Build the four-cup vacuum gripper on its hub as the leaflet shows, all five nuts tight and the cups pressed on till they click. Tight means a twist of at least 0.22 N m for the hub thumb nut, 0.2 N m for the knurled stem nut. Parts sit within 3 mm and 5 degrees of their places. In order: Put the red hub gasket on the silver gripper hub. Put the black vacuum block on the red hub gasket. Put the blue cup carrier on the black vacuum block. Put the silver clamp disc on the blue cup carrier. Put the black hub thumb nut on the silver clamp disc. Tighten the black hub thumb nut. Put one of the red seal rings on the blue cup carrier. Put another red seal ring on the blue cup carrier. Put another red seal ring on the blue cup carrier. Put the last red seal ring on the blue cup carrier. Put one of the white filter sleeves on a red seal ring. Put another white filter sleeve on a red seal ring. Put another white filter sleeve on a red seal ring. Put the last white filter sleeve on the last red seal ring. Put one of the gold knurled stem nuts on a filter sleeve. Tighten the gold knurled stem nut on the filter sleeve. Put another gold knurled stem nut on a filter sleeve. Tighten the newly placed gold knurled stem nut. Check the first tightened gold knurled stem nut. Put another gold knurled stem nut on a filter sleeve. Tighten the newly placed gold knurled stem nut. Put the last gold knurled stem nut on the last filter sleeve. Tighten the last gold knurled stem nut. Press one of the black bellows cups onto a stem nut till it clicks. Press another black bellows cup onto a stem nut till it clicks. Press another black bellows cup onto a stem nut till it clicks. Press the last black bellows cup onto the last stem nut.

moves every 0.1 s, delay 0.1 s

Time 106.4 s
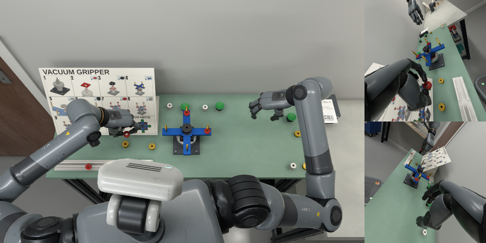C563 R571728374500600500403500525046t517515623i526578625m506578625r487540566e596710288 L456736365499600499411499455007t517471607i525439609m506456563r486458556e371704294

L561489516501495499500
L555492514501496499500
L544497511
L530503507500498500500
L514510504
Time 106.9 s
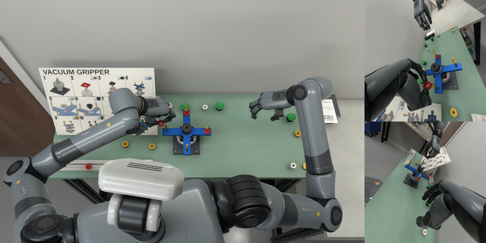C563 R571728374500600500403500525046t517515623i526578625m506578625r487540566e596710288 L483733372499600499413499450007t517471607i525439609m506456563r486458556e388707313

L503513502t502498499i499506497m500499500r500499500
L499510500501500499500
L499504499
hold
hold
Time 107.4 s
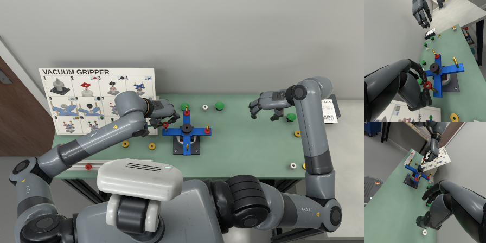C563 R571728374500600500403500525046t517515623i526578625m506578625r487540566e596710288 L484737372500600500414500449008t518472608i525440609m506455563r486457556e389708312

hold
hold
L499504502497500498500
L500507504495500497500
L500508503
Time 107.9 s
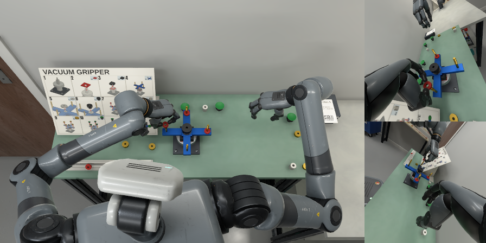C563 R571728374500600500403500525046t517515623i526578625m506578625r487540566e596710288 L484739373502600496414500450008t518472608i525440609m506455563r486457556e390709312

L500508501
L500506500
hold
hold
hold
L500508500
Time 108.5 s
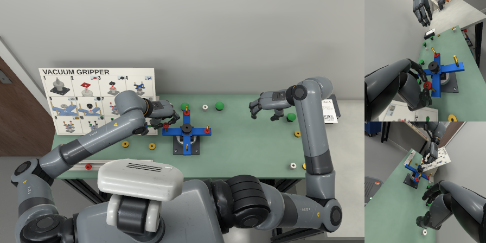C563 R571728374500600500403500525046t517515623i526578625m506578625r487540566e596710288 L484741373503600496414500450008t518472608i525440609m506455563r486457556e390710311

L500516500
L500522499
L500523499
L500519500
L500513500i500504498
